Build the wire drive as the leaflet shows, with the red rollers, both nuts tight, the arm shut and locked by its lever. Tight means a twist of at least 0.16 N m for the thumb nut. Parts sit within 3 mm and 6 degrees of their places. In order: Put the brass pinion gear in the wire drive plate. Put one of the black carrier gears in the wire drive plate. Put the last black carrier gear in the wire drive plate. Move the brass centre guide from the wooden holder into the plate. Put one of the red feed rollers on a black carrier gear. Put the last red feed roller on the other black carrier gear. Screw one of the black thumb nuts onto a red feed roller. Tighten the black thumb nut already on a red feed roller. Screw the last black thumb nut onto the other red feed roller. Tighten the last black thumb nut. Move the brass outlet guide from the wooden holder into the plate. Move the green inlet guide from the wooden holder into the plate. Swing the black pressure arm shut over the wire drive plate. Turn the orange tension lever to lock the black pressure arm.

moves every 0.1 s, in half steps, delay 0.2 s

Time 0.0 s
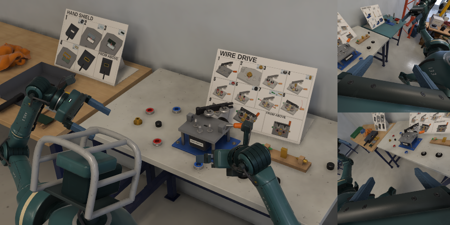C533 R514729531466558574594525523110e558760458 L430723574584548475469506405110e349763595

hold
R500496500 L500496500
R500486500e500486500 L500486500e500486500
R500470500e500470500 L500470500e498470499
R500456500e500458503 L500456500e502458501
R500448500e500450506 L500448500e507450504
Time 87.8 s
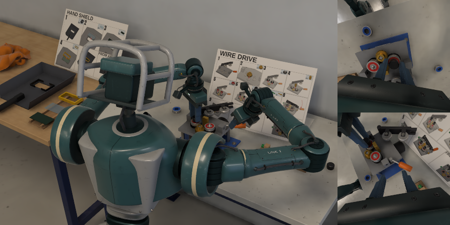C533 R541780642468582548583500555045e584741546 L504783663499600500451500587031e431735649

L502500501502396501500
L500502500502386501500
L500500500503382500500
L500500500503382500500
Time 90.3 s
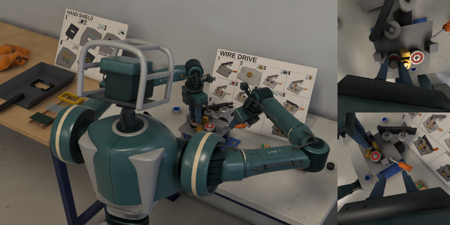C533 R541780642468582548583500555045e584741546 L504785663499600500544500410027e431739649

L501502498497618500500
L500502497497618500500e503504500
L500502497497616500500
L500502497497618500500
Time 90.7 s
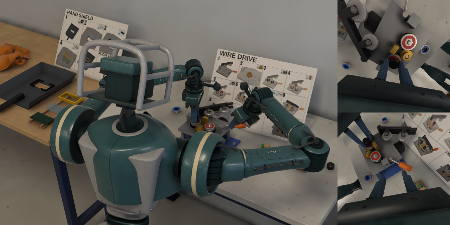C533 R541780642468582548583500555045e584741546 L504785664499600500455500411027e431738649

L498502496497620500500
L498502496496618502500
L498502496496618502500
L497502495496618502500
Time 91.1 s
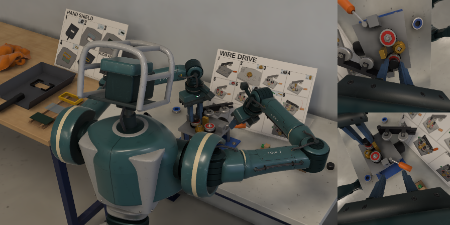C533 R541780643468582548583500555045e584742546 L504785664499600501404500474027e431737649

L497502495497616503500
L497502495497616503500
L497502495497616503500
L494502495497598503500
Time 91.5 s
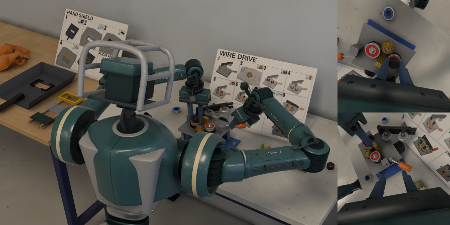C533 R541780643468582548583500555045e584742546 L504785664500600500410500545027e431737649

L495502496497574503500
L494502498499544502500
hold
hold
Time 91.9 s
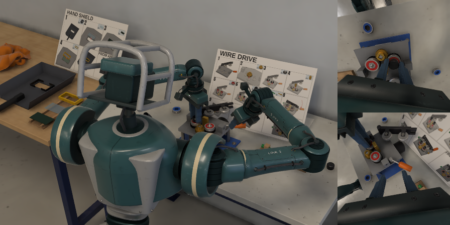C533 R541780642468582548583500555045e584742546 L504785664499600500452500588027e431736649

hold
hold
L498502499499502502510
L498502499499502502505
hold
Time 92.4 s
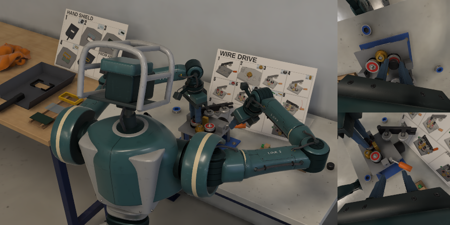C533 R541780642468582548583500555045e584742546 L504785663499600500455500590027e431736649

hold
hold
hold
R519506493497498497500 L500480500
R542514486491492495500 L497462500500496500500
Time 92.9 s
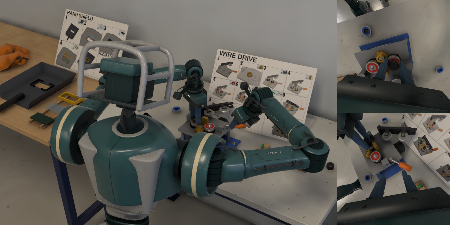C533 R541780642468582548583500555045e584742546 L504785663499600499456500590031e431736649

R573524474487486491500 L482456503498470506500
R598532467484482488500 L462464504492440512500
R614538461482480484500 L448480505488416514500
R618540460480478483500e501492496 L442496502484402512500
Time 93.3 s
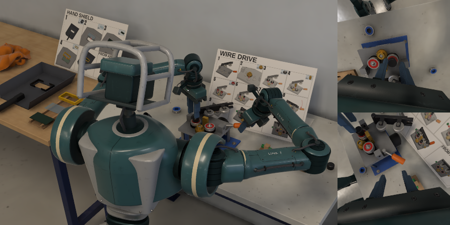C533 R554785638470587538578500562045e585742543 L500778664496600496439500579031e430732650

R618540460480478483500 L441506504479398511500
R619538461482478481500 L444506504479398508500
R621540459480478480500 L445506502478398504500
R622538461482478479500 L446504504479396500500
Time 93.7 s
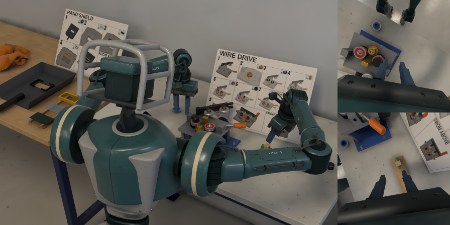C533 R576792631475594524569500572045e585741543 L490777664495598482404501529031e423733652

R622536461484478478500 L449502506477396496500
R622536461486478477500 L452502506478398492500
R617534464487480478500 L452502509481400489500
R608532467489482479500 L451504513482398487500
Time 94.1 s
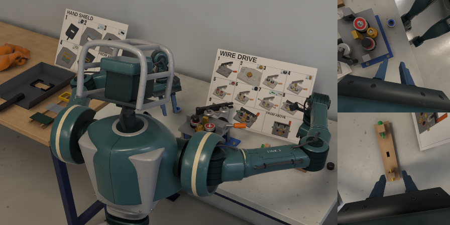C533 R601800623486599509557500582045e584741546 L479778665515594470410501457031e405738654

R585530476492486482500 L453502514486398482500
R559530485493488486500 L453502514490400481500
R529524494 L456500514493412481500
R511516499 L463500515496426483500
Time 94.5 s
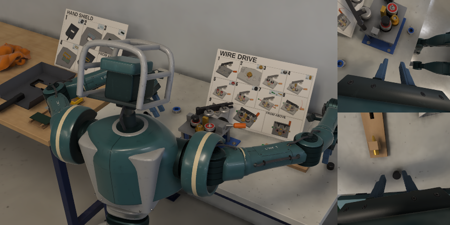C533 R622807617498600500546501589045e582743555 L468779668547587486470501405031e374743646

L473500513496444489500
R502504501 L482500508498464493500
L490500505498482496500
hold
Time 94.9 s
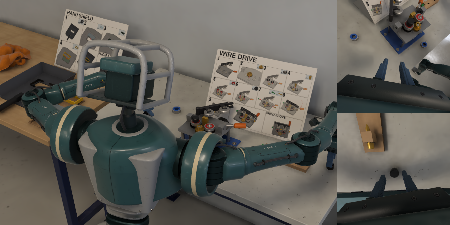C533 R624809616499600500545500589045e581744556 L461779671556582507511500401031e361743639

hold
hold
R502516501
R502530501500500497500
R502532501
